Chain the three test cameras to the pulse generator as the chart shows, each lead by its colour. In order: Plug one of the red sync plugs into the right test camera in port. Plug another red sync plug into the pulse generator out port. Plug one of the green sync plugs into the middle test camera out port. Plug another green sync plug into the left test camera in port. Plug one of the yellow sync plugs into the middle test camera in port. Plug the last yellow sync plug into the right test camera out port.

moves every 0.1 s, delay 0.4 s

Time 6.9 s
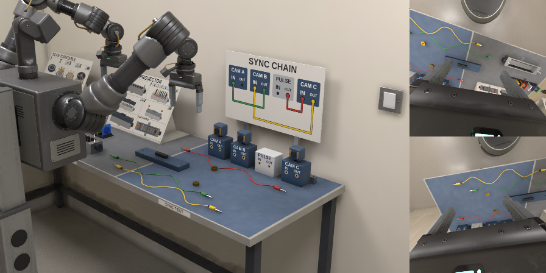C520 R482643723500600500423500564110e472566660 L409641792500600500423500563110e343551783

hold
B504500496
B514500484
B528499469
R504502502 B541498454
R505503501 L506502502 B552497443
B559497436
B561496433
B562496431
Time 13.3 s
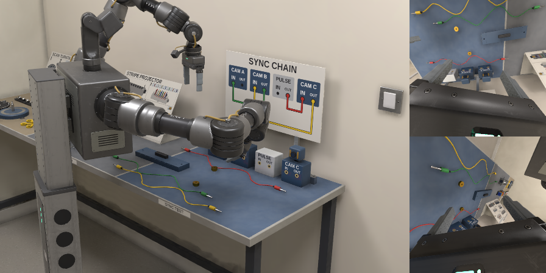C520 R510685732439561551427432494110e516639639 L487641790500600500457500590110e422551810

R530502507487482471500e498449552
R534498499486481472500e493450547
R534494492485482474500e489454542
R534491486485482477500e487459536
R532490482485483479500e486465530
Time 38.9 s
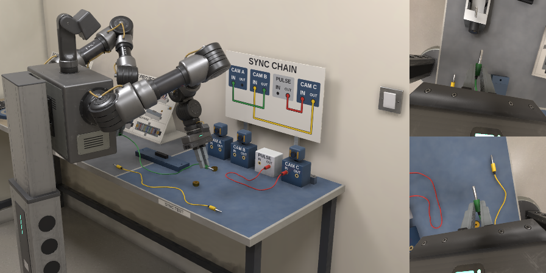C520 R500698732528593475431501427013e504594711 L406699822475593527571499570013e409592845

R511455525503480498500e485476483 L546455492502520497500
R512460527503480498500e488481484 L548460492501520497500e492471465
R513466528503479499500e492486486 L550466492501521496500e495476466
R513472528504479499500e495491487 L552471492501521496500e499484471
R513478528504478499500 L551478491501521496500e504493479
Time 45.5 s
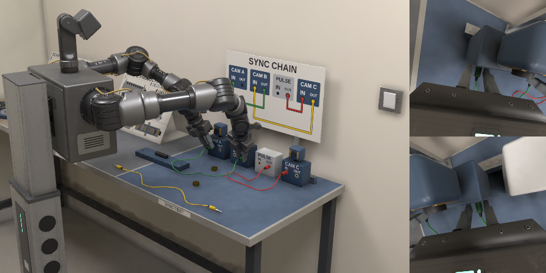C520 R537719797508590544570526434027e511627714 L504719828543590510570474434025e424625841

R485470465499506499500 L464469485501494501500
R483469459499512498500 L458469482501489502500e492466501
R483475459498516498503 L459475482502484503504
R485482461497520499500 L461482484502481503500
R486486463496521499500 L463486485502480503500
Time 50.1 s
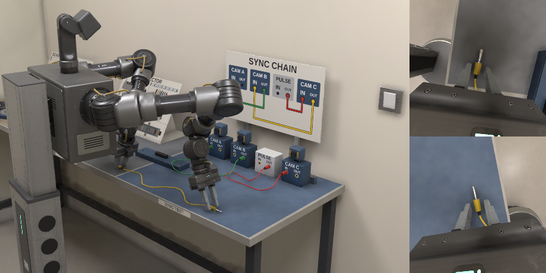C520 R506728700527593473430500429030e517623686 L410728794474593527571499570029e435625821

hold
hold
hold
hold
hold
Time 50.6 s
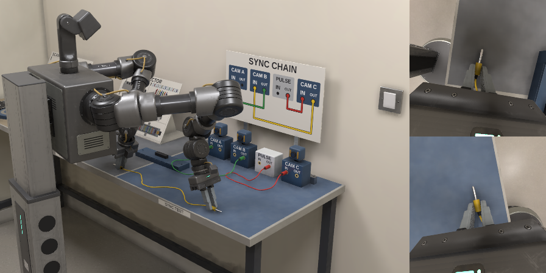C520 R506728700527593473430500429014e517623686 L409729793474593527571499570013e435625820

hold
R500493500 L501492500
R500483500e498483499 L501482500
R501465501 L503465500
R503450502500499500500 L505451499e490449503
R505442503500498500500 L509442499500501500500e485440502
R508441503499497500500 L512441498500503500500e481440500
R511443504499496500500 L518443498501504500500e480445497
R514445506499494500500e480452481 L523444498501506499500e478447493
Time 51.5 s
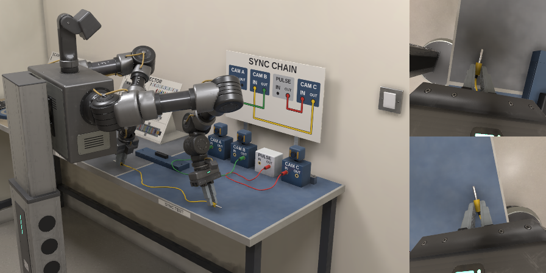C520 R507722700527593474430500429013e516617685 L410722793474593527571499570012e434619821

R517446508500491500500e477452482 L528446497502509498500
R520448510500488500500e477459481 L532448497502512498500e476448479
R522451510500486500500e480470479 L536451496502514497500e476450471
R525455511500484500500 L541454495502515496500e477457470
R528458512500483500500 L546457495502517496500
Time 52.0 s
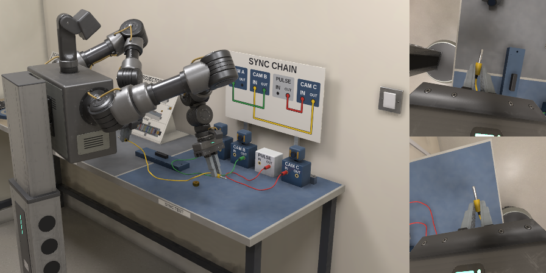C520 R511695702528593475434500425013e509594676 L417695793476593529575498567012e426592820

R530462514500482499500 L549461496502517496500
R532465515500482499500 L552465497502518495500
R533469516500481499500 L554469496502519495500
R535473516500480500500 L556473495502520494500
R536478516500479500500e498498498 L558478495502520494500e500496477
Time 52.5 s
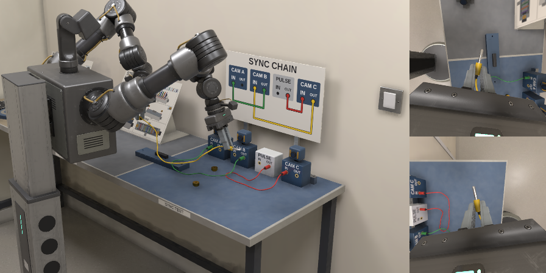C520 R522672707533593483454500411013e500580666 L435671791488593536588492547012e415570808

R536483516500479499500e500499500 L558484496501520493500e503500482
R535488517500479499500e504505501 L557488497501520493500e507506490
R533493517500480499500 L554494498500520493500e512512500
R532499517500480500500 L552500498500520494500e514516505
R531504517501479499500 L549505499499520494500e513516508
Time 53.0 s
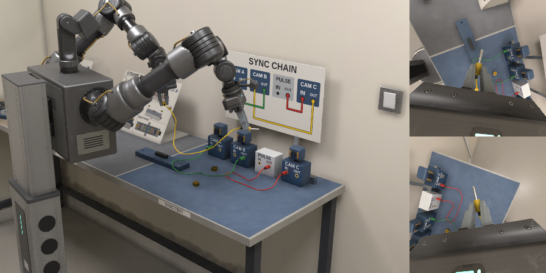C520 R538657715536593494484500401013e498577663 L461657789507592539597485518012e413565797

R529509516501479499500e512518502 L545510499499520494500e512515510
R526514514501479499500e516526500 L542515500498520494500e512516514
R524519513500479500500e518531501 L539520500498520494500
R522526513500479500500e517532502 L535527502497520494500
R521531513500480500500e515530504 L531532503497521494500
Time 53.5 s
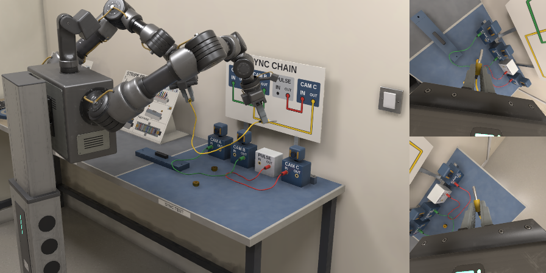C520 R554654723537593507518500402013e500580665 L487654787528590534596476485012e418570796

R519537513500480499500e515532504 L528539505497520495500
R518542513501480499500e514533506 L525545506497519495500e515537533
R516549512501483500500 L521552507497516496500e516547535
R515555512501487500500 L519557508497513497500
R513557512500491500500 L516559509497509498500e515556526
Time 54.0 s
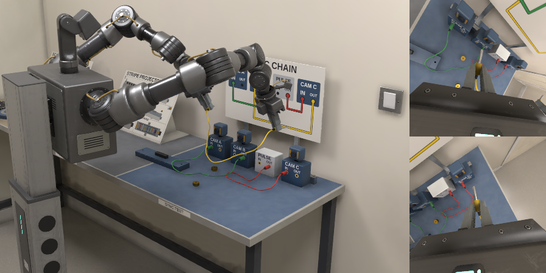C520 R565665729532593519551500414013e508594666 L505664788545587518583467456012e423579804

R511557511 L513560509498505498500e512559523
R509558511500498499500 L510561509499502499500e511560516
R509558511 L508560509e510560509
R508551509 L507553508e506550505
R507544507 L506546507e504541501
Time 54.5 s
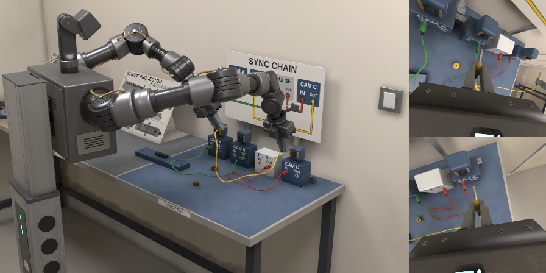C520 R574688735526593527571500430013e514610672 L516687791552585503568461438012e431600817

R504530506 L504532505e502529500
R501519503500500500500 L501520502e501520500
R500508501 L500509501e500511501
R499503500
hold
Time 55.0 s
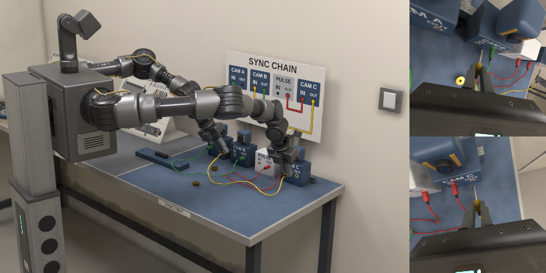C520 R578714740526593527572500431013e517626681 L521714796553585501566460437012e435626821

hold
hold
R501499501 L500499501
R502499503 L502499502
R503499505 L503499503
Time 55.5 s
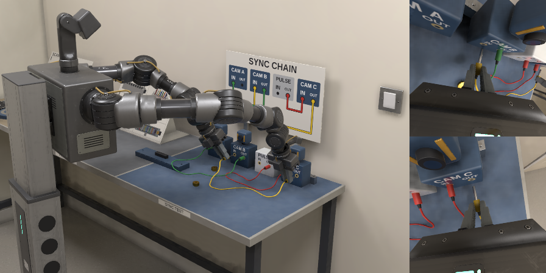C520 R579719741526593527573500431013e517629684 L521719796553585501566459437012e435631821

R503499506 L504500503
R504499505 L504500504501500499500
R504499505 L504500504
R504499504 L504500505
R504499505 L504500505
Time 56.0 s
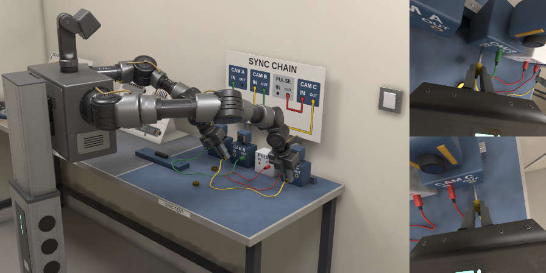C520 R579719742526593527572500431013e517629685 L522719797553585501566459437012e435631821

R505500505 L504500505
R505500505 L504500504
R504499505 L504499504
R504499505 L504500504
R505500505 L505500505
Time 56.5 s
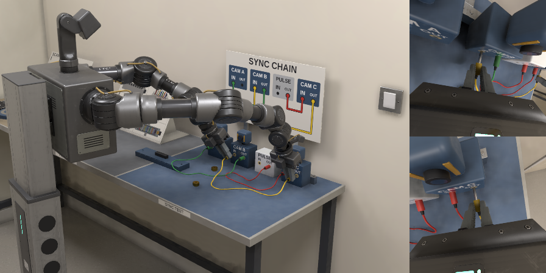C520 R582719744526593527572500431013e517630689 L524719799554584502566459437012e436632820

R506500506 L506500506e499509501
R507500507e498508508 L507500507
R507500507e498508509 L507500507
R506500506 L506500507
R508499508 L508500508
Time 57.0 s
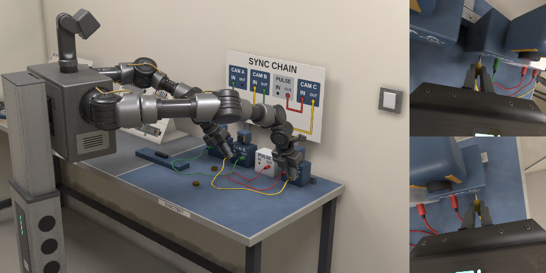C520 R583719746526593527573500431013e516632694 L525719801553585501566460437012e436633819

R509500509 L509500509
R510500510 L510500510
R511500510 L511500512
R510500510 L510500510
R508500509 L509500509
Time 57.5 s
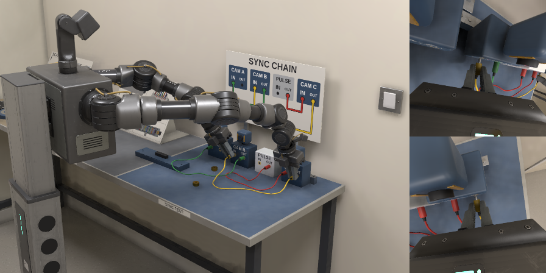C520 R584719747525593526573500431013e516635698 L527719802552585501566460437012e436636819

hold
hold
R508500508502500498500
hold
hold
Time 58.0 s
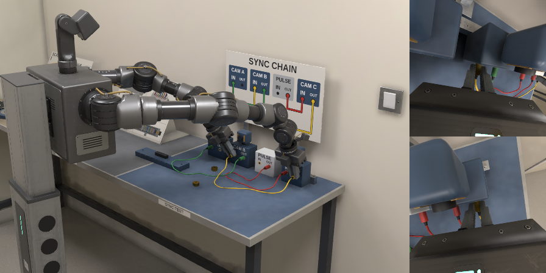C520 R586719749525593526572500431013e514637704 L528719804552585501566460437012e436637818

R506500505 L505501505
R502500502502500498514 L502501502501499498514
R501500501 L501500501
L500501500
hold
R500499499 L499499498
R498495496 L497495498
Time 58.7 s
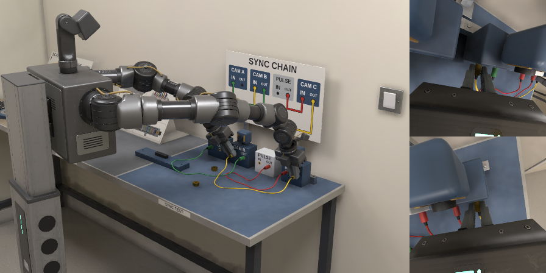C520 R586719749525593527572500431015e515636702 L529719804553585502566460437022e436637818

R496489494 L493490497
R490477489 L484479495501500501500
R482466483500500500534 L474468491502500503534e494464513
R477457477 L467460488504500505500
R474457474 L465460483506500507500
